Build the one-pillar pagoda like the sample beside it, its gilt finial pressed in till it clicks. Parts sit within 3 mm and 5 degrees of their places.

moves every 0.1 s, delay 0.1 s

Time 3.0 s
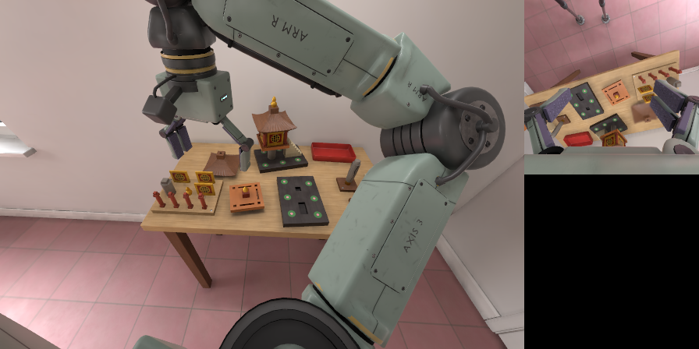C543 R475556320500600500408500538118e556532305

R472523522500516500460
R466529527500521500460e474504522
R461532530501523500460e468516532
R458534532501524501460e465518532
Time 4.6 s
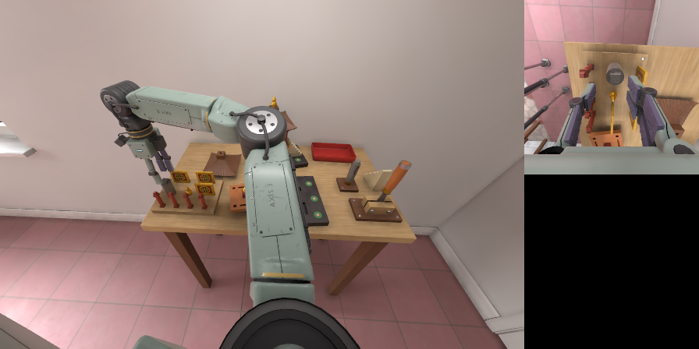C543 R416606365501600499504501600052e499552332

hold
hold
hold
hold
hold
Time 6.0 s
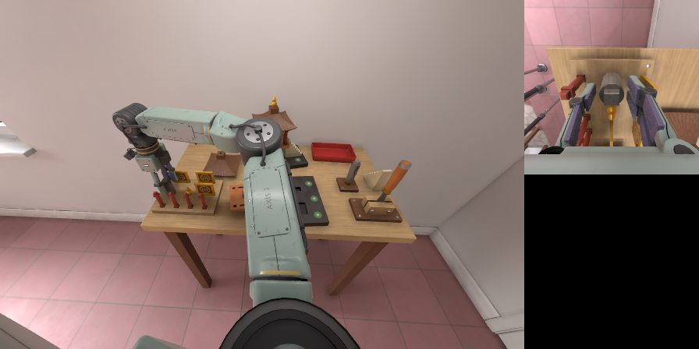C543 R415620366500600500505500600052e500558334

R500500500
R500500500500500500476
hold
hold
hold
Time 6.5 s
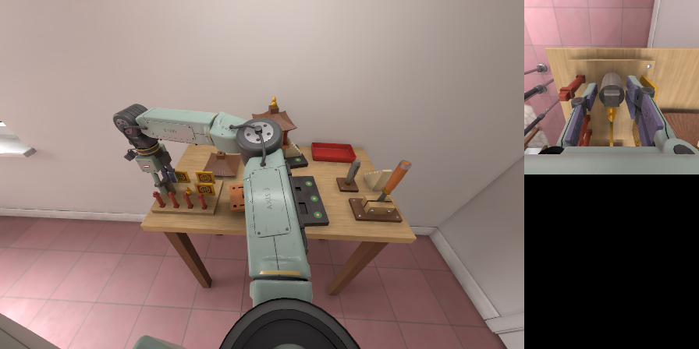C543 R415620366500600500505500600044e500558334

hold
hold
hold
R500500500500500500491
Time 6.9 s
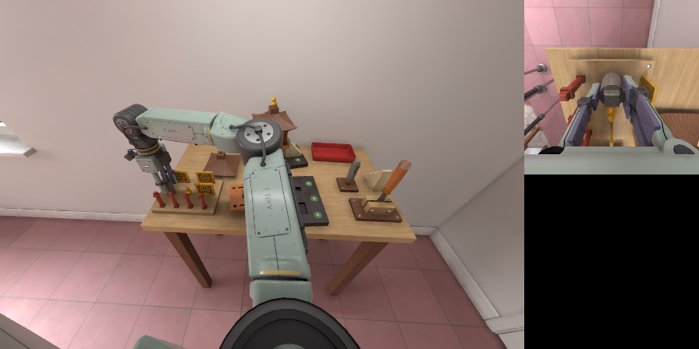C543 R415620366500600500505500600035e500558334

hold
hold
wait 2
R500490500
R501479500500501500500
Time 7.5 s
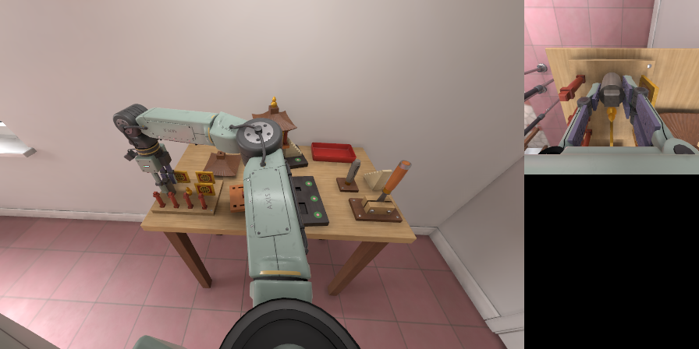C543 R415620366500600500505500600035e500558334

R509470501500504500500
R521465501500508500500
R535463501500513500500
R546464501500517500500
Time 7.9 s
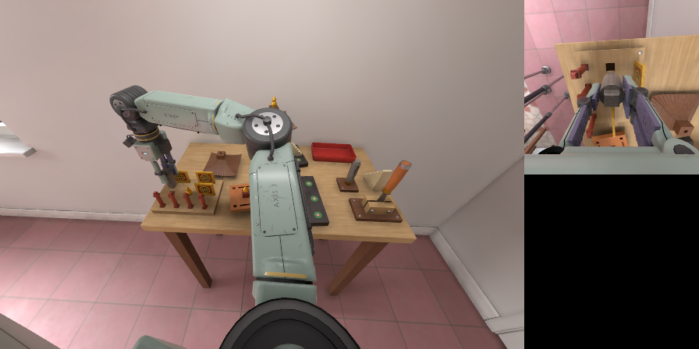C543 R421606366500600500514500599035e503552333

R552472502499520500500
R557480502499521499500e547493490
R560490502499522499500e550503490
R563497503499522500500
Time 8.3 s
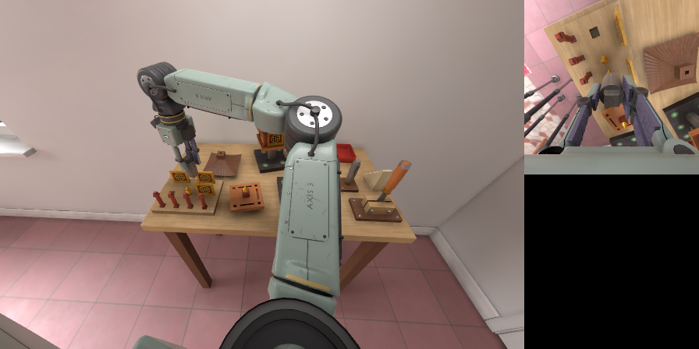C543 R448594367500600501546500589035e528545327

R564502503499522500500
R563504503499522499500
R562505503500522499500
R563506503500522499500
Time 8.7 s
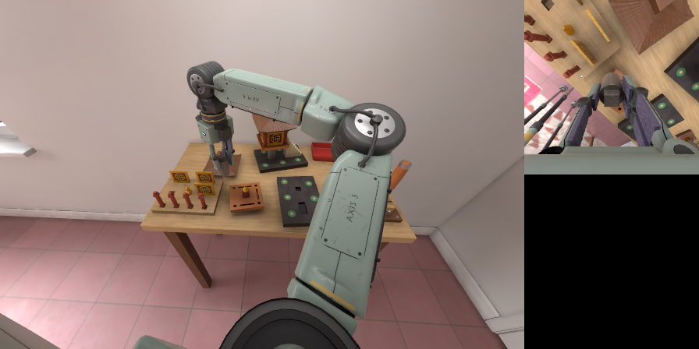C543 R472596368500600500570500572035e545545321

R562506502500521500500
R561506503499521500500
R561506503499521500500
R560507503500521499500
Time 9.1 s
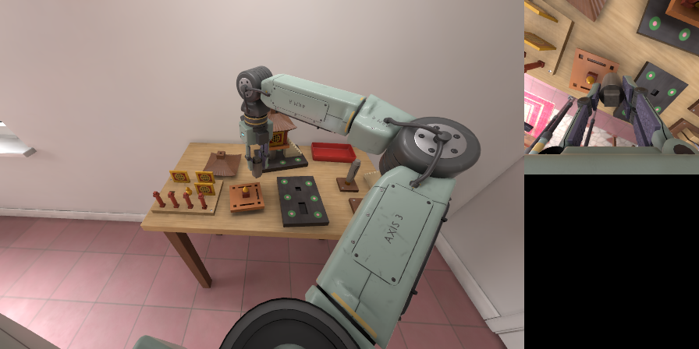C543 R503599369499600500591501541035e566545305

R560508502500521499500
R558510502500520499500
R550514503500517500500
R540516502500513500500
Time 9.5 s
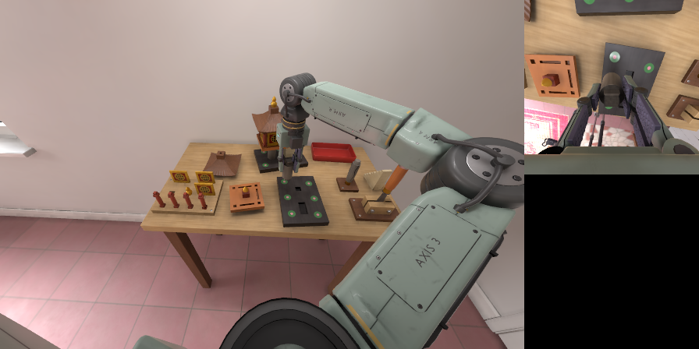C543 R527603371499600500599501513035e576547294

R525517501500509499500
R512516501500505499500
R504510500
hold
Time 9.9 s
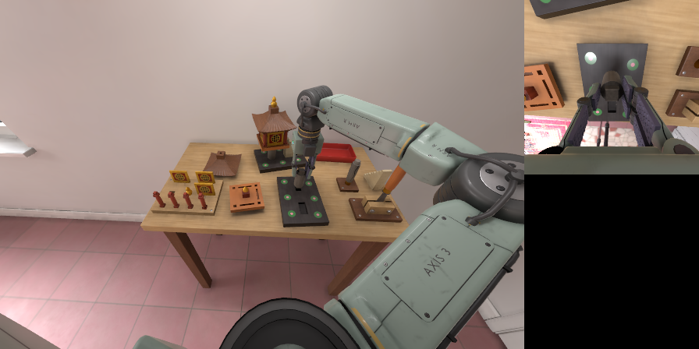C543 R535610371500600500600500504035e579550292

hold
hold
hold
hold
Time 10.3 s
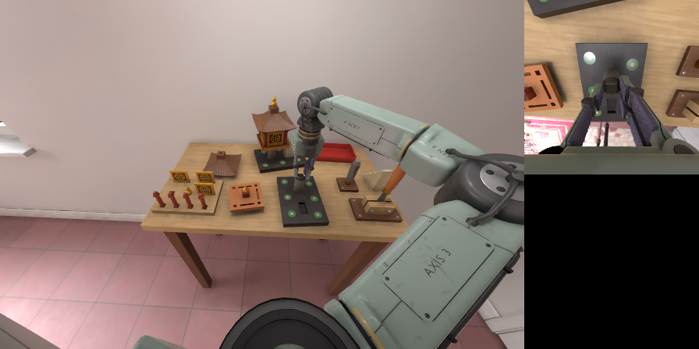C543 R535610371500600500600500504026e579550292

R500500500500500500526
hold
hold
hold
hold
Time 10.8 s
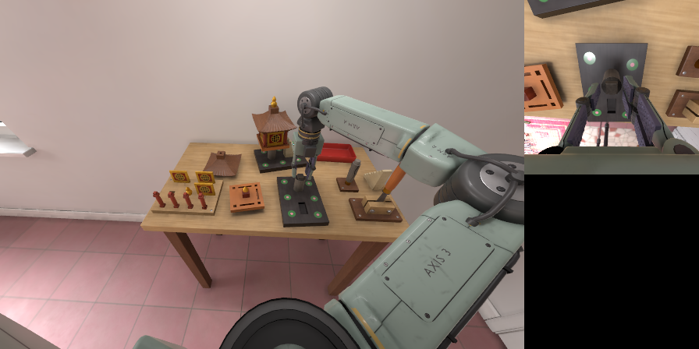C543 R535610371500600500600500504046e579550292

hold
hold
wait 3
R503491500
R509481501
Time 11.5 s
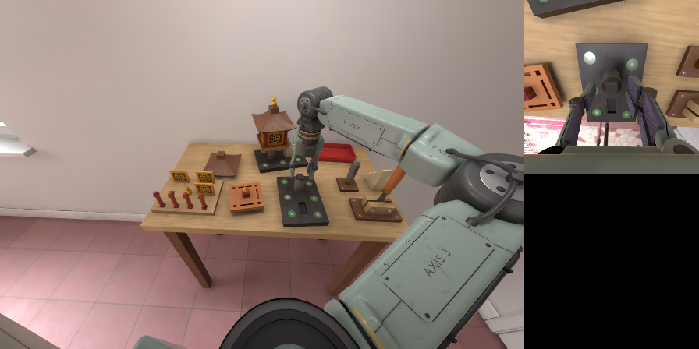C543 R535610371500600500600500504052e579549292

R523476501
R537478502
R551480503
R557482504500499500500
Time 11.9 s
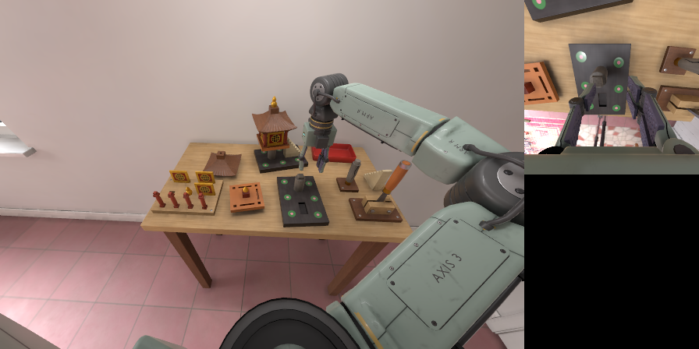C543 R547600372500600500600500504052e580547287

R561485505
R563488505
R562493504
R564495505
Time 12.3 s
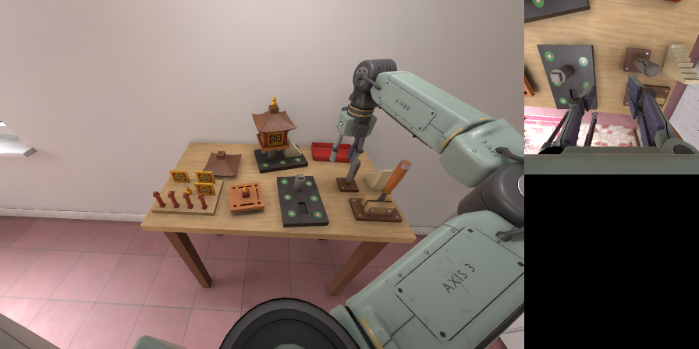C543 R570594373499600500600501505052e581547285

R564501506500499499500
R560508506
R551516507
R541522507
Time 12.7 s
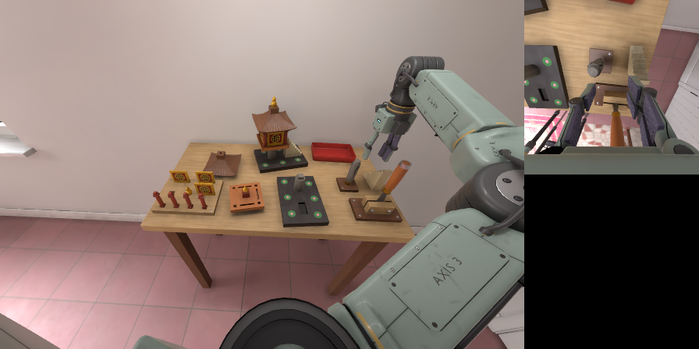C543 R601595376499600499600501506052e580552291

R527521506
R516516505501501499500
R508509504
R502503502500500499500
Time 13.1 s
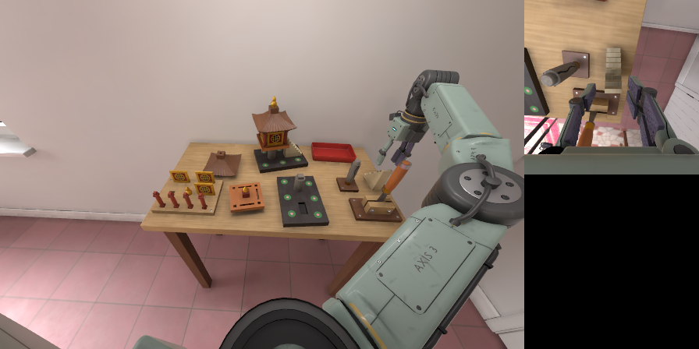C543 R612602378499600500600501505052e579557295

hold
hold
R500508500
R500518500
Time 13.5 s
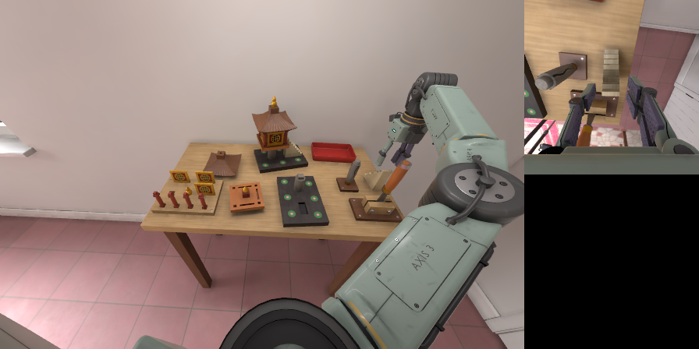C543 R612603378500600500600500505052e579557295

R500527500
R500531500
R500526500
R500518500
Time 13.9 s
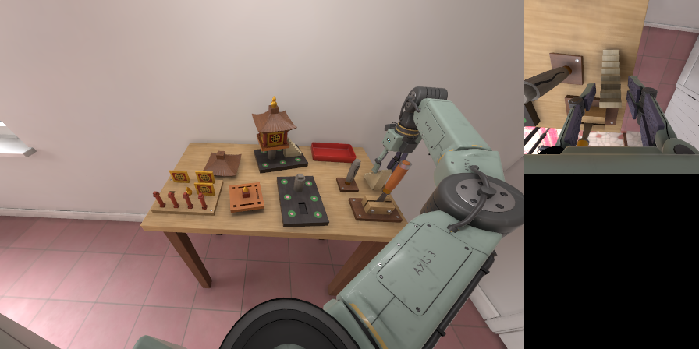C543 R612615378500600500600500505052e582563293

R500509500
hold
hold
R499500500500500500473
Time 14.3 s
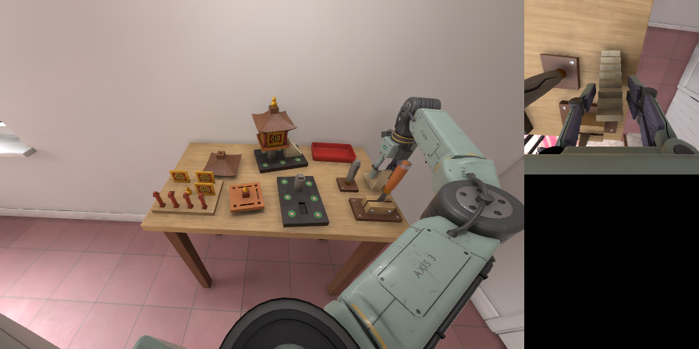C543 R612618378500600500600500505052e582564293

hold
R500500500
hold
hold
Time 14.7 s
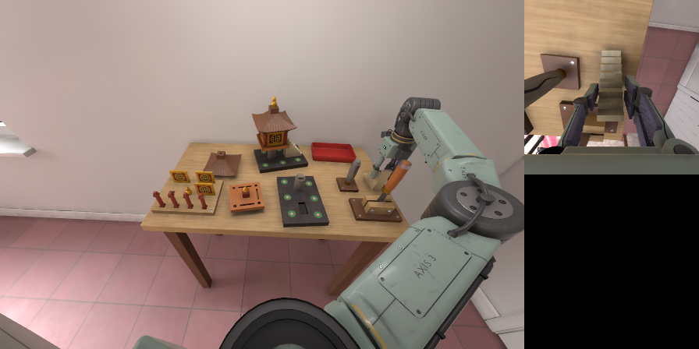C543 R612618378500600500600500505035e582564293

hold
hold
hold
R500490500500499500500
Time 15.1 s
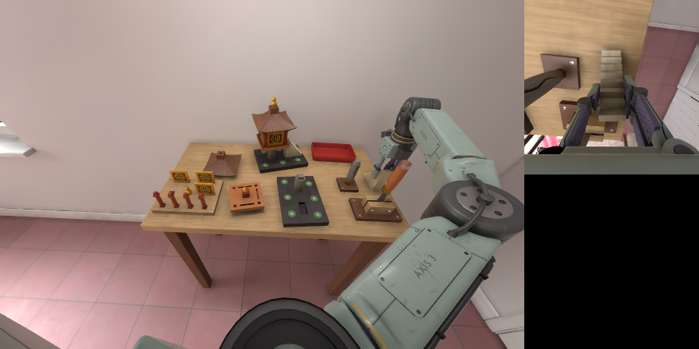C543 R612618378500600500600500505034e582564293

R499479500500498500500
R498466500500493500500
R497457499500486500500
R494447497500478500500
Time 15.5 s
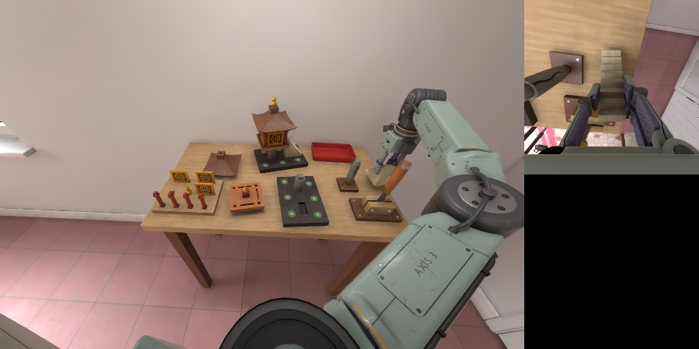C543 R611608378500600500599500513034e580558294

R491442495500472500500
R485444494500466500500
R480452491500461500500
R475466488500460500500
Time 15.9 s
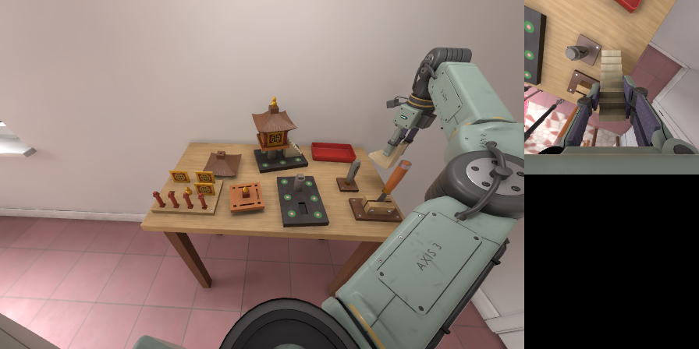C543 R607586376500600500587500549034e577549294

R470479486500460500500
R465492485499459501500
R463500485499459501500
R460507485499458501500
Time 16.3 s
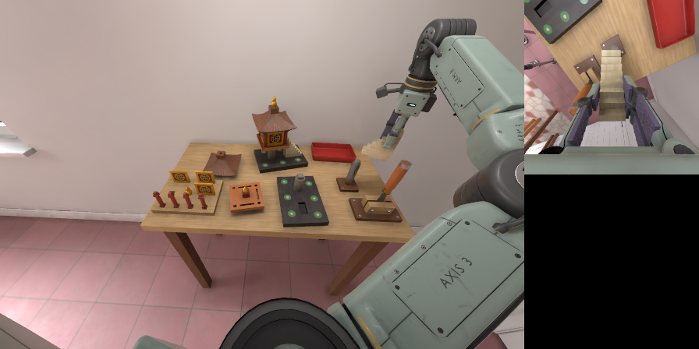C543 R594576370501600500543499590034e579544286

R460511485500459501500
R459514486500458501500
R458516486499458501500
R457517486499458501500
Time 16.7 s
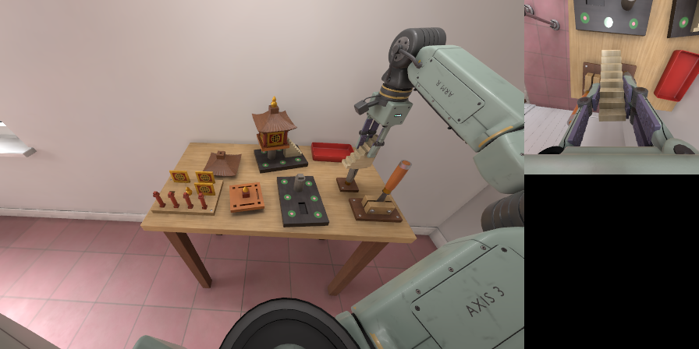C543 R577580364501600501480499598034e584546278

R457518486499459501500
R458519486500459501500e504505495
R456521486500457501500e502502496
R458522485499459501500e503510501
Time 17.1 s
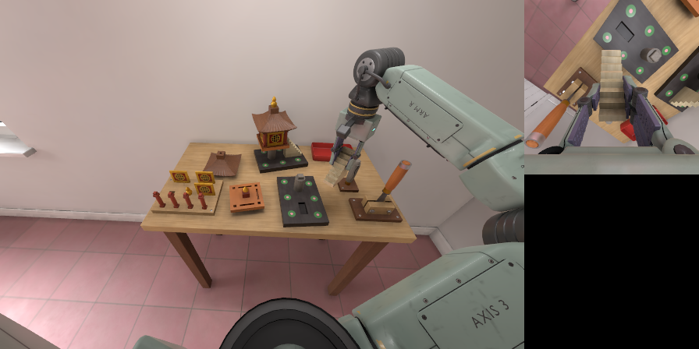C543 R556589357501600500420500561034e587551275

R459525486499460501500e503518507
R464527489500465501500
R472528491500473500500
R482524494500483500500
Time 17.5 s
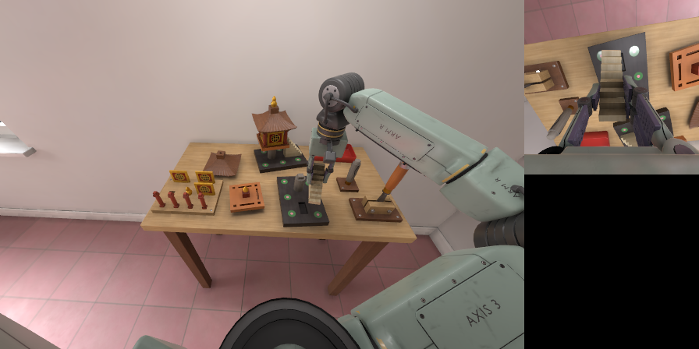C543 R539600351500600500400500509034e588558278

R491519497500491501500
R497510499
hold
R500499500500500500500
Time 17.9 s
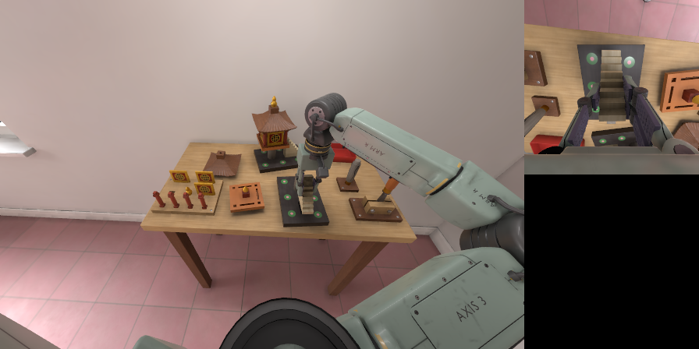C543 R535607350500600500400500496034e589562279

hold
R500500500
R501504500
R501509500501500501500
R501510500
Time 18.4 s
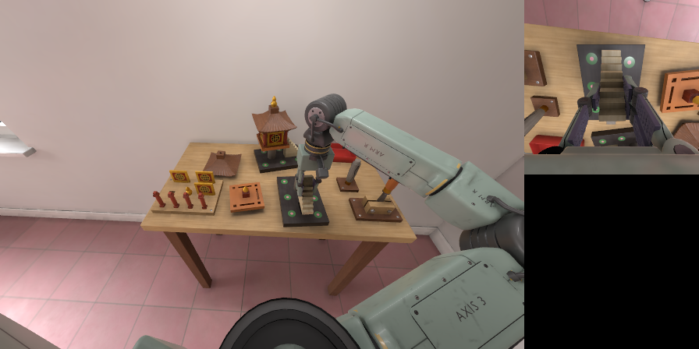C543 R536608350500600500400500496034e589563278

R500508500500500501500
R500506500
R500505500
R500504500
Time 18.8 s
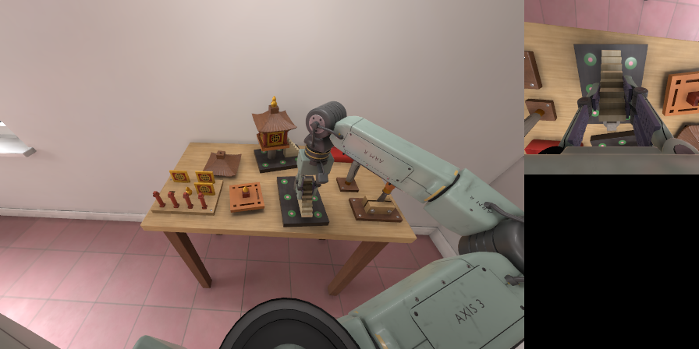C543 R536611350498600501400498496034e590565278

R500503500
R500503499
R500504499
R500505500
